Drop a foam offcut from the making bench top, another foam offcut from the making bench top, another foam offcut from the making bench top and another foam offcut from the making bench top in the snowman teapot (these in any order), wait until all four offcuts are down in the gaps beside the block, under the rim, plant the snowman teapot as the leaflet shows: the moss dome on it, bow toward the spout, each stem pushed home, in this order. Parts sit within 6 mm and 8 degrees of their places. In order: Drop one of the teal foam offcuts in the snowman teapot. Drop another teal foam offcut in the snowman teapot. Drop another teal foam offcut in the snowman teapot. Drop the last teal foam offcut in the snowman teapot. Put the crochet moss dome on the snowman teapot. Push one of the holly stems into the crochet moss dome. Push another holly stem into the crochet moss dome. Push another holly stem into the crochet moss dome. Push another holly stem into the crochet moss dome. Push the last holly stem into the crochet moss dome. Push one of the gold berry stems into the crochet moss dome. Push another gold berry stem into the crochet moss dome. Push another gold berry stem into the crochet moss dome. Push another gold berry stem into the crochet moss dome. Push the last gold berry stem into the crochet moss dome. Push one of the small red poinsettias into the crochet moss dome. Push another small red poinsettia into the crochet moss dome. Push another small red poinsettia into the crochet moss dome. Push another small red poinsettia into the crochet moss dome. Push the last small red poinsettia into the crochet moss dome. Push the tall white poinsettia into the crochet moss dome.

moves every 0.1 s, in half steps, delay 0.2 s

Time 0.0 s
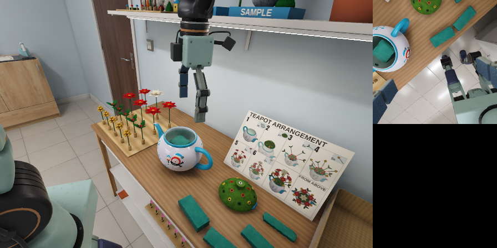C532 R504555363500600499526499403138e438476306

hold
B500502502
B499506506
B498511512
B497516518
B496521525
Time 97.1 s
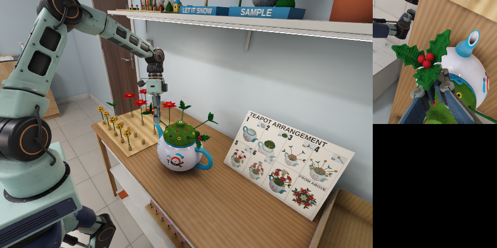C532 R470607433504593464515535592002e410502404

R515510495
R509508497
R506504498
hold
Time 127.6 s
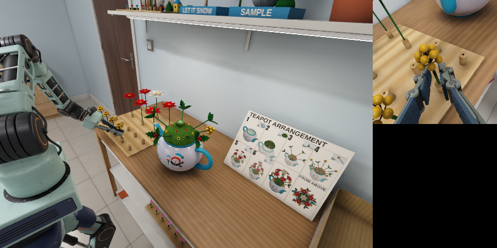C532 R413645460585553503504500400017e359532415

hold
hold
R500500500500500500483
hold
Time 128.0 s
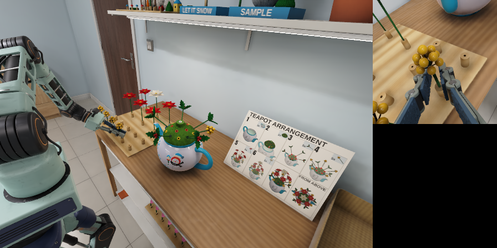C532 R414646461585553504504500400017e359533416

hold
hold
hold
hold
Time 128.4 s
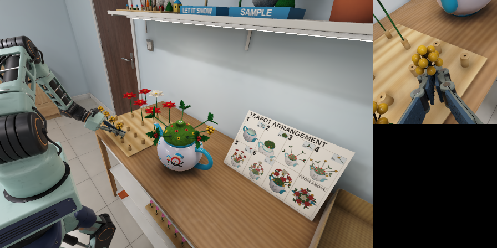C532 R415647460585553503504500400003e359533416

R498498501
R498484501
R499464503
R501434502
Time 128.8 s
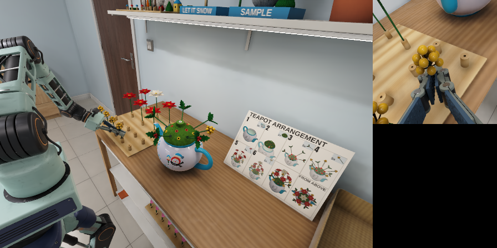C532 R415646460585553503504500400002e359533416

R500414500
R500422500
R502446499
R502472499
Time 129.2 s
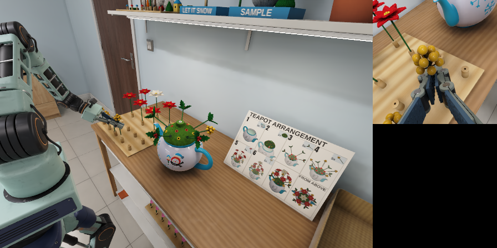C532 R414631461584554504505500400002e361522411

hold
hold
hold
R509488495502504506500
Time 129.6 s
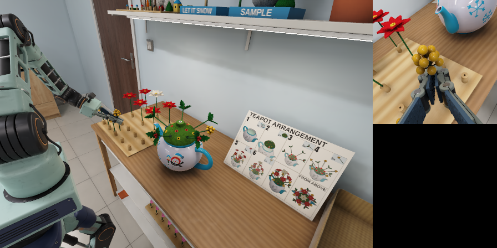C532 R414626460585553503504500400002e363517408

R519474487505508513500
R533458474508516523500
R546442463510524528500
R561426456512530534500
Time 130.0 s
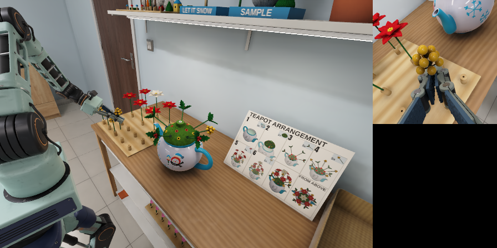C532 R417622458581559501500503400002e366513407

R571416448513536538500
R576416444513542538500
R576420444511542532500
R578424443510542528500
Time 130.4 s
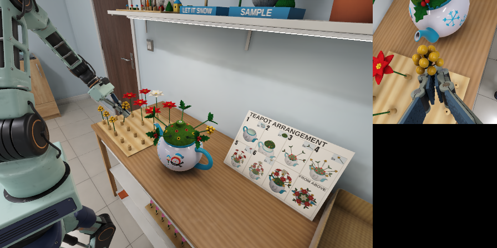C532 R431606448562578491474510404002e384493393

R582428438511544526500
R588436436512548523500
R590446435514548521500
R593460432515550518500
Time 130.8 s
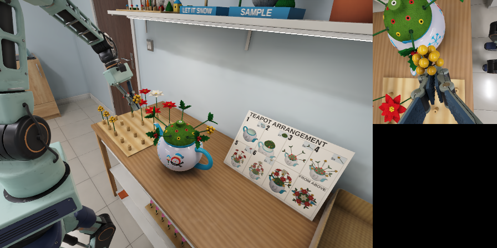C532 R448590434538591483442509419002e399482375

R595474425514554516500
R594492423515554514500
R592512424517554511500
R586532424516554509500
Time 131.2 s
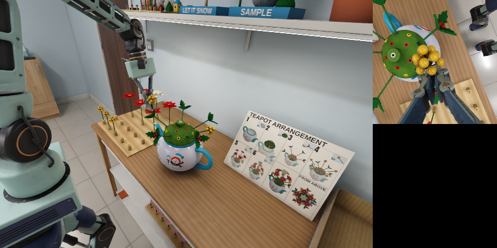C532 R468582418518597483414507449002e407479366

R576546431515548507500
R566554439515542506500
R554556448515536506500
R537548460510528503500
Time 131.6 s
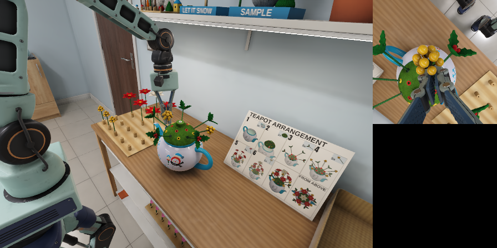C532 R485590402505599491401503486002e415480366

R527540469507520502500
R517526481504512501500
R509516490503508501500
R505506496
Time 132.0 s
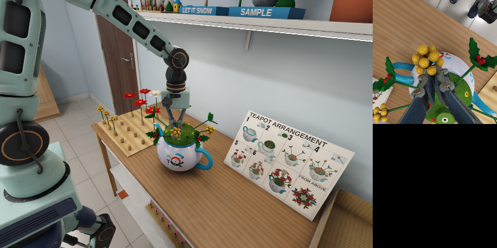C532 R493600394500600498400501506003e423483369

R501502497
hold
hold
R499506496
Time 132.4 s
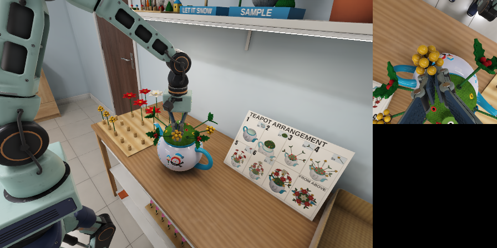C532 R494601393500600499400500508003e424484370

R499514492
R499518490
R497516491
R495512493
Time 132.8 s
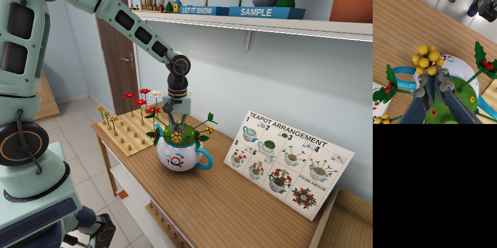C532 R494603392500600498400500508003e425484370

R499506496
R501506504
R501508508
R501506508
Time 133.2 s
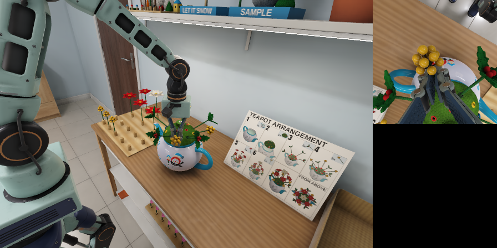C532 R493606391500600499400500508003e425484370

R500502506
R499502504
R499502504
R501502504
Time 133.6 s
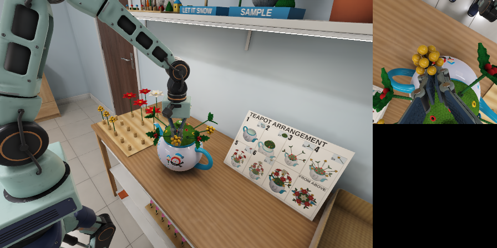C532 R493607392500600498400500508003e426485371

R502504506
R501506510
R501510515
R500512519
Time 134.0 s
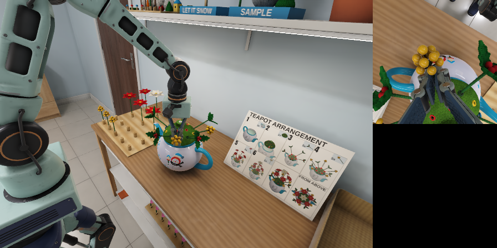C532 R494608393500600498400500508003e426485372

R501514521
R502512518
R502506512
R502502506
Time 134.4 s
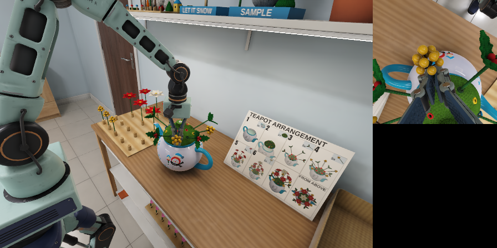C532 R494610397500600498400500508003e428487375

hold
hold
R500500500500500500511
hold
hold
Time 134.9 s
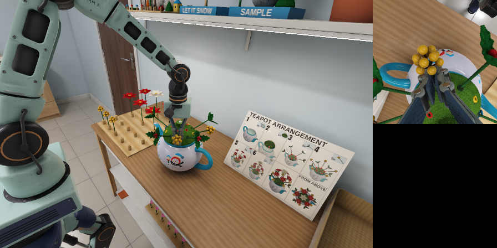C532 R494611398500600498400500508003e428488376

hold
hold
R500490500
R500478500
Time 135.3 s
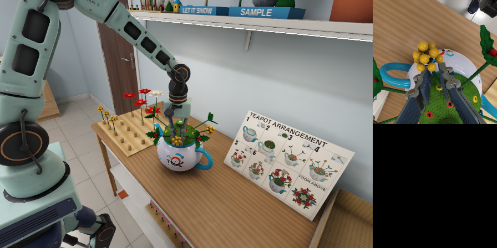C532 R494611399500600498400500508017e428488376

R500460500
R499446504
R495430517496494501500
R488420532494488500500
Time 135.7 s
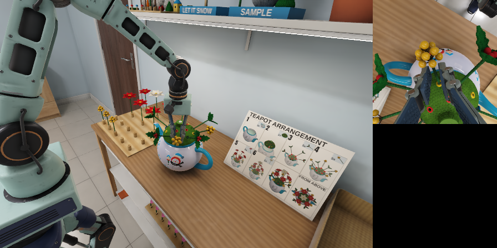C532 R494606398500600498400500508017e426486374

R473422550491480499500
R452432563489470498500
R427452572488460496500
R407470573488456496500
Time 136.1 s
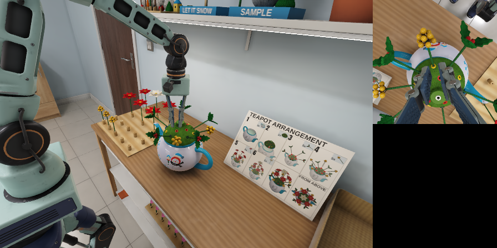C532 R491589405501600495400501499017e420483371

R391490563488454496500
R382508556490452495500
R376522551492452494500
R376530545492454494500
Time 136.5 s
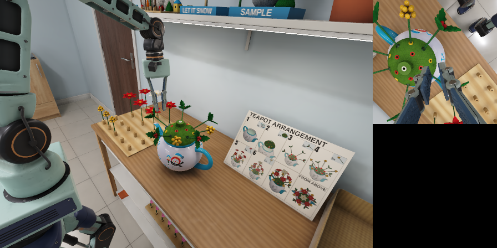C532 R472582420508599487406503467017e411481370

R376536541493456492500
R375544541493454492500
R380548539492456490500
R380554539492456488500
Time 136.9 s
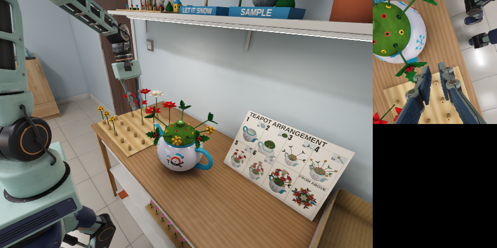C532 R445588431519597485424505435017e403480369

R378558540492456488500
R385560540493456486500
R392566544492456482500
R396574547492456477500
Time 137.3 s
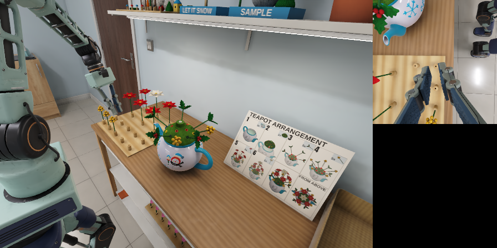C532 R419600440533593487451505413017e394483378

R406580554493456473500
R417586559494456470500
R439590568496458463500
R466588573498462458500
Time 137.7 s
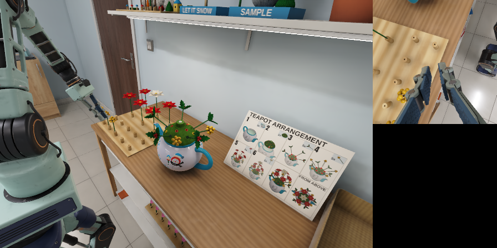C532 R397615451552585495483504401017e378495394

R491580573500468458500
R506568568503474461500
R517546549505482473500
R519526531505490483500
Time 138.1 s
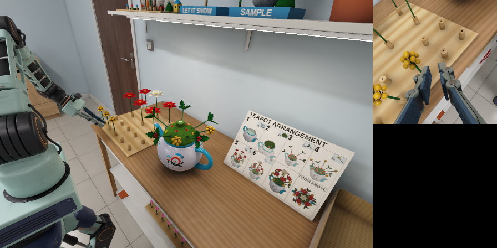C532 R387635467575565510513500401017e356521408

R512510517504494492500
hold
R503500501
R503500501
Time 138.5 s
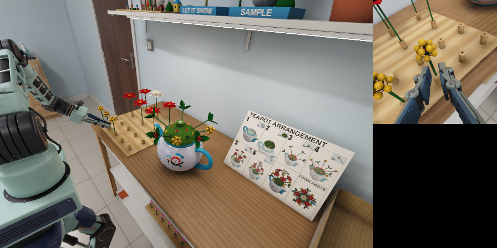C532 R390642474583553518521500402017e350535411

hold
hold
R504502501
R512506504
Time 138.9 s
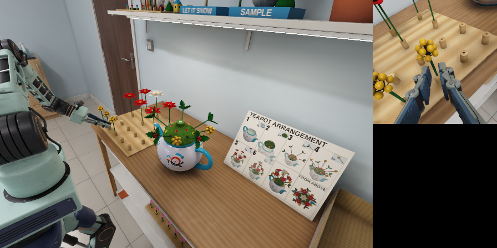C532 R390642475583553519522500402017e350535411

R522514507
R527518510
R529520511
R529518509
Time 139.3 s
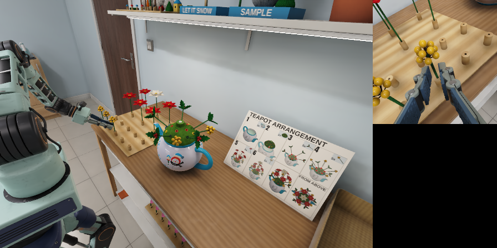C532 R394644476583553518522500402017e350536412

R522512507
R512508504
R507506502
R503502501
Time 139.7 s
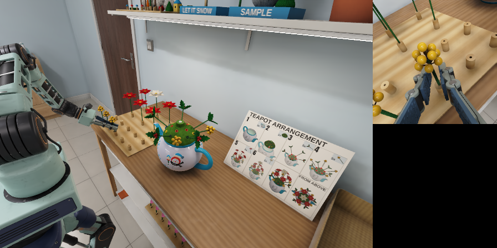C532 R399647477583553518522500402017e352539414

R500500500
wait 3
R500500500500500500483
hold
hold
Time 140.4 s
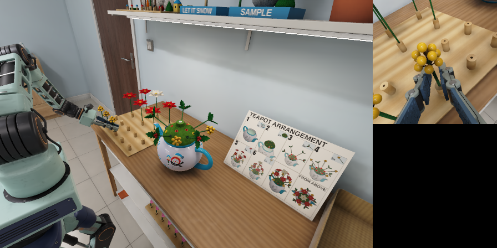C532 R399648478583553518522500402017e352539414

hold
hold
hold
R498490501
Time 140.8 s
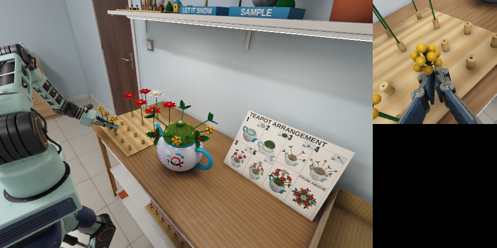C532 R400648477583553518522500402003e352539414

R498474501
R500450500
R500424500
R500418500499502498500
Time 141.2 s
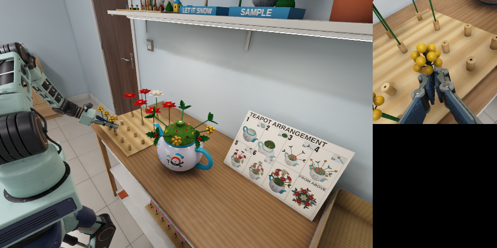C532 R399645478582553519522500402002e353537413

R502434499
R502458499
R502482499
hold
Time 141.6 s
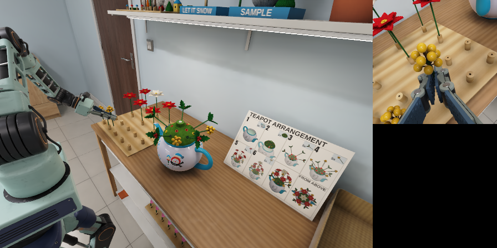C532 R399629478583553519522500402002e355525409

hold
hold
R513492500498498505500
R528482497494494508500
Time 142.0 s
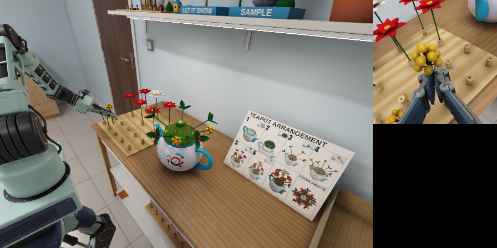C532 R399627477583553518521500402002e355524409

R552468492490488514500
R572456488488486519500
R592444483483482525500
R603438479482478527500
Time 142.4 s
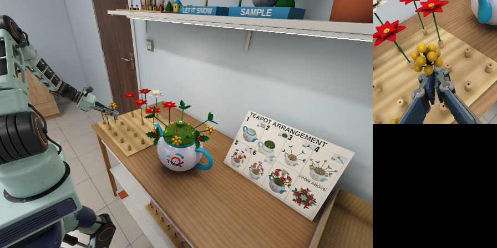C532 R406623477579558520527497404002e361516406

R610434475484476527500
R608436471488478525500
R606438470489478523500
R607438467491478522500
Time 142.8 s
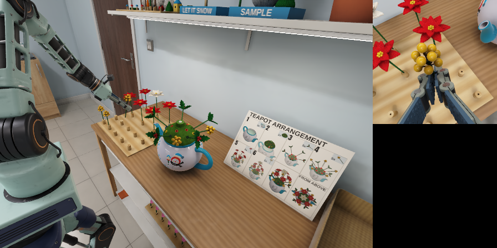C532 R427610472562575523543493410002e384494395

R610438464491478522500
R612442461493478522500
R609448460495478521500
R611454460495478521500
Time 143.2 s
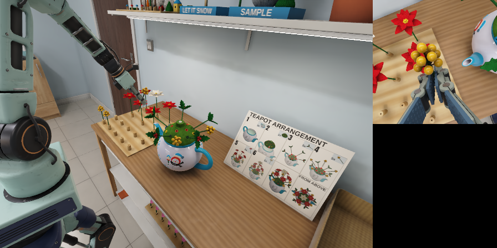C532 R451597464543586526558496419002e404483378

R613462459495476523500
R617470458496476525500
R619484459497476527500
R617502464495476527500
